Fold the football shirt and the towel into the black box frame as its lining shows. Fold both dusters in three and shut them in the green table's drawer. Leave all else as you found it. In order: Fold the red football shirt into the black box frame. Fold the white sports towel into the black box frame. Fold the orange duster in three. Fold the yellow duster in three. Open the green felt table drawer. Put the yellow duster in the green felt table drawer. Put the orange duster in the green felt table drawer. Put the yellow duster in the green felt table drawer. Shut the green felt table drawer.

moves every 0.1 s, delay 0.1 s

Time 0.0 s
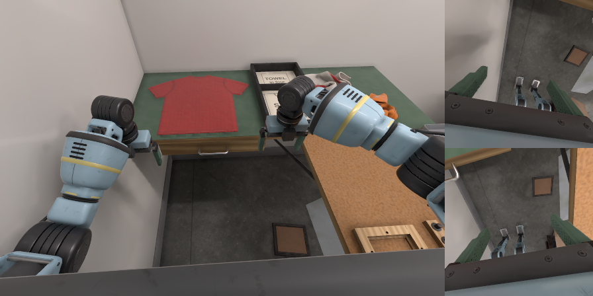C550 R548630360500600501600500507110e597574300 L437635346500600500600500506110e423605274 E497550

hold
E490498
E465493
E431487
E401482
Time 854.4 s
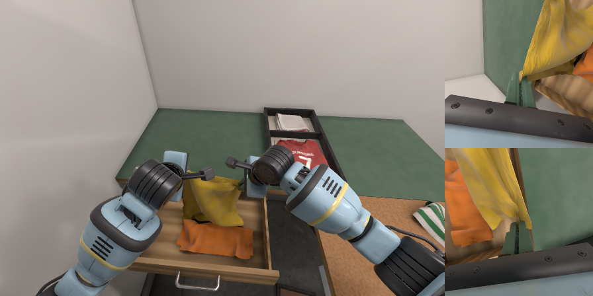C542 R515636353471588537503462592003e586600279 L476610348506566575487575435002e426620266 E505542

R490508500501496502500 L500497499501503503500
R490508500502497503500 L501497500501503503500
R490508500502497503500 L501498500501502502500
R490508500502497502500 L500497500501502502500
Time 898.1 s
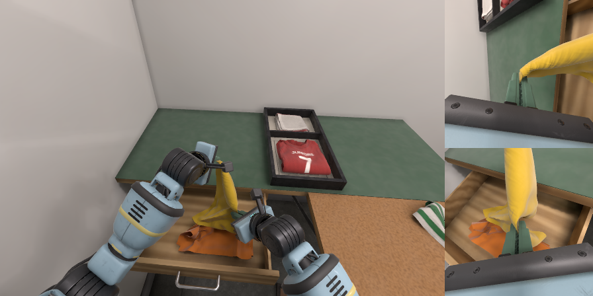C542 R511647336456565562582501558003e576627238 L497619368533561572475579444002e436617272 E505542

hold
hold
hold
hold
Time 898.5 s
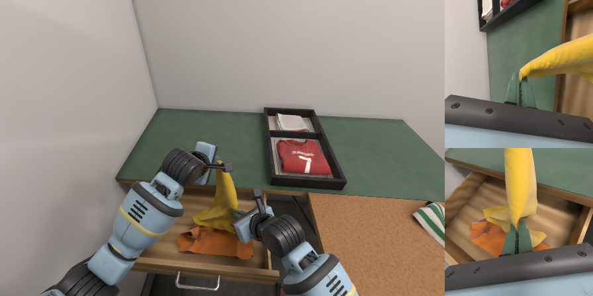C542 R511647336456565562582501558003e576627238 L497619367533561572475579444002e436617272 E505542

hold
hold
hold
R501500500 L505501498
R502500499 L510502497
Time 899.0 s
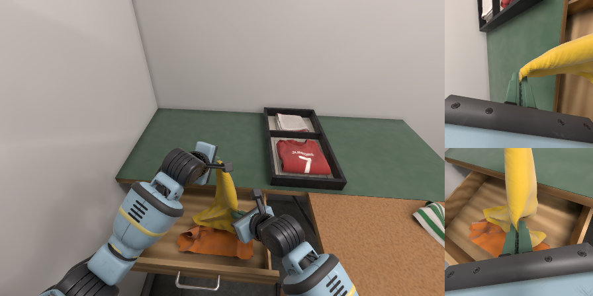C542 R511647336456565562582501558003e576627238 L497619367533561572475579444002e437617272 E505542

L512503496
R502500499 L512503496
R502500499 L512503496
R501500498 L510504495
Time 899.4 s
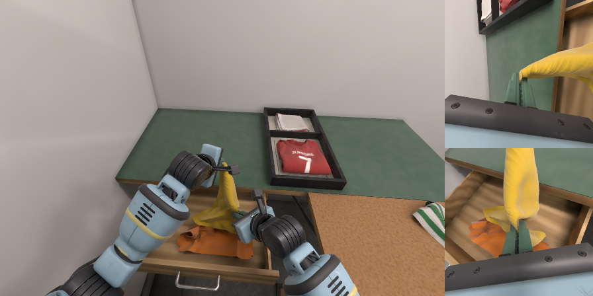C542 R511647336456565562582501558003e576627237 L503621366533561572475579444002e440618271 E505542

R500501497500499500500 L502507494500499500500
R498502495 L493510493500498500500
R497502494500499500500 L489512493500498500500e496508487
R497502494500499500500 L488513493500497500500
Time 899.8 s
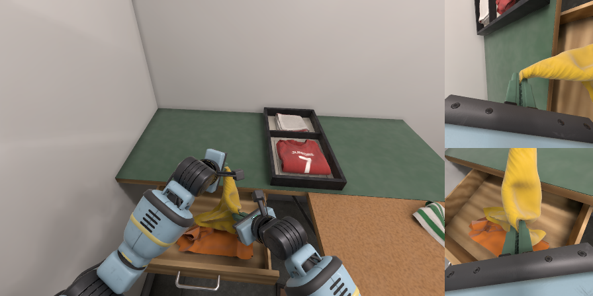C542 R511648334455565561581501559003e577628236 L502624363531561572476579444002e439620267 E505542

R497502495 L488513493500497500500
R497502495500499500500 L489513493500497500500
R497502494 L489513492500497500500
R498503494500499500500 L489512492500497500500
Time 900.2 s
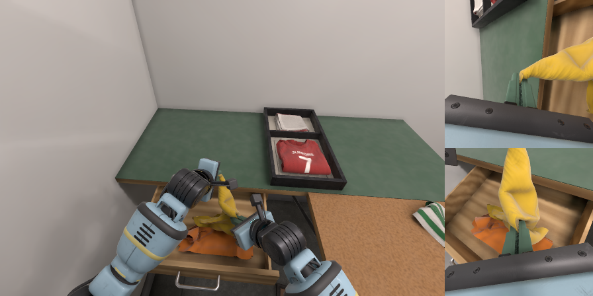C542 R510649332454565561580500560003e577628234 L498630360528561574478579443002e437623261 E505542

R497503494 L488513492
R497502494500499500500 L488513493500497501500
R496502494 L488512493500497500500
R496502494501498500500 L488511492500497500500
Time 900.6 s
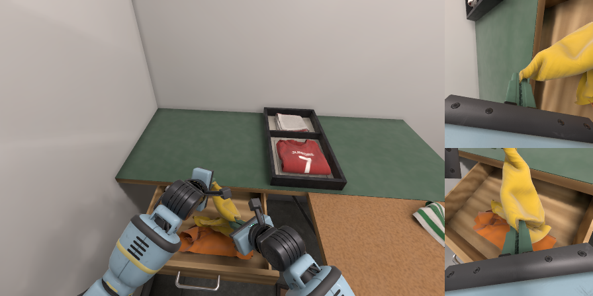C542 R509650329453565560579500561003e577628232 L493635356525562575480579442002e434625256 E505542

R496502493 L486511492500496500500
R496503493500499500500 L486511492500496500500
R496503493 L487511491500497500500
R496503494500499500500 L487510491500497500500
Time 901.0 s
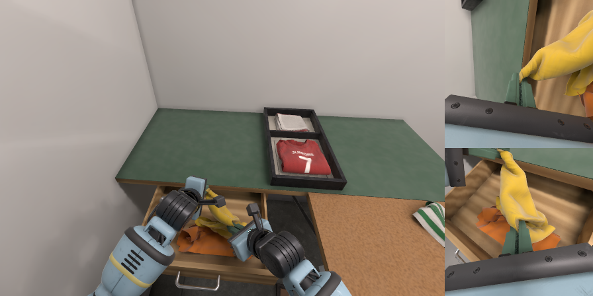C542 R507651327452564560578500562003e577628231 L487640353521562576483579441002e432626252 E505542

R496503493500498500500 L487511492500496500500
R496503493 L487511492500496500500
R496503493500499500500 L487511492500497500500
R495503493500499500500 L487511492500497500500
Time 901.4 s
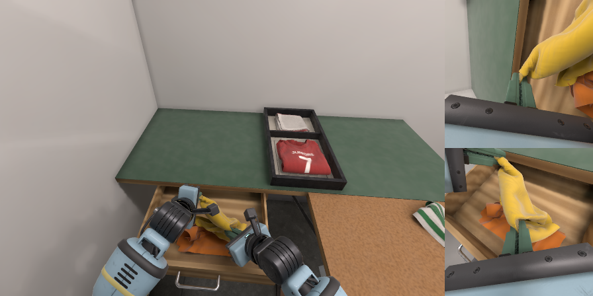C542 R505652323451565559577500564003e577629228 L481645349517562577487579440002e428628244 E505542

R496503494500499500500 L487510492500496500500
R496502494500499500500 L488510492500496500500
L493506495
L497502498
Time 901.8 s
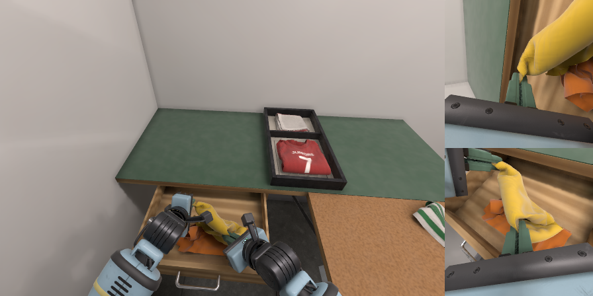C542 R504653320450565558576500565003e577629227 L476649345513562578490579439002e427629239 E505542

hold
hold
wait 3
R500501500500500500510
R500502500499500500523
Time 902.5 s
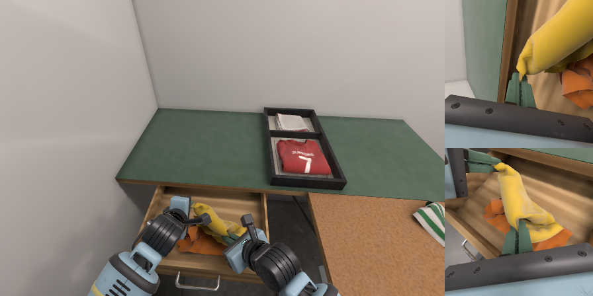C542 R504653320450565558576500565003e577629227 L475649345513562578490579439002e426629239 E505542

hold
R501500499500500500505
R503494496499498499500
R505488493498496497503
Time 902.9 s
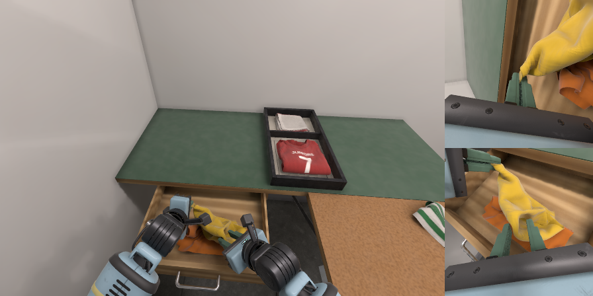C542 R504654320450565558576501565028e577629227 L475649345513562578490579439002e426629239 E505542

R506485492497496497500
R507485491496496497500
R506484491496496497500
R506485493497496497505
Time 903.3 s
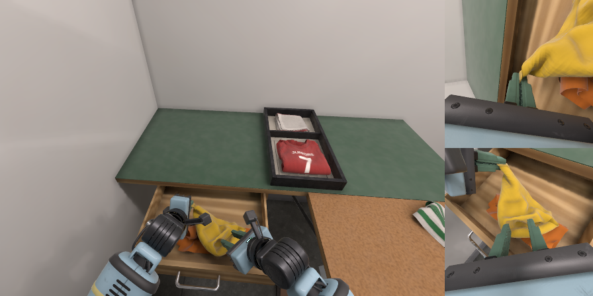C542 R507647316450570551572500570031e581628230 L475649345513562578490579439002e426629239 E505542

R507489503496493495500
R508494514494490492503
R508496520493489491500
R508496520493488491500
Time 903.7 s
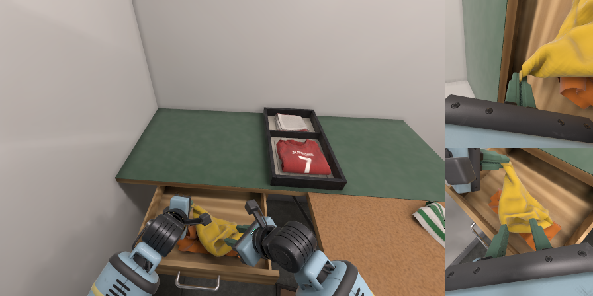C542 R510643319452578540563499577039e584624243 L475649345513562578490579439002e426629239 E505542

R508495519494488491500
R508495519494489491505
R508495519494489491500
R508496518494489492500
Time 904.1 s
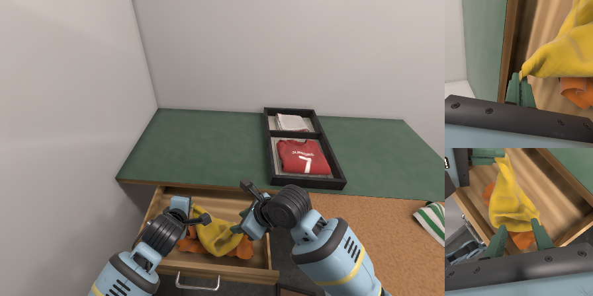C542 R513641328458587524549499587044e583617260 L475649345513562578490579439002e426629239 E505542

R507501517495490493500
R504506515497491494500
R502509514498491494500
R502509514499491494500
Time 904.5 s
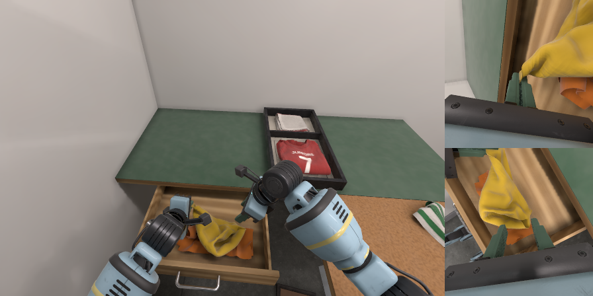C542 R516641334464592514537500593044e582612268 L475649345513562578490579439002e426629239 E505542

R503509515499492495500
R503509515499492495500
R502509514498491495500
R502508513498492495500
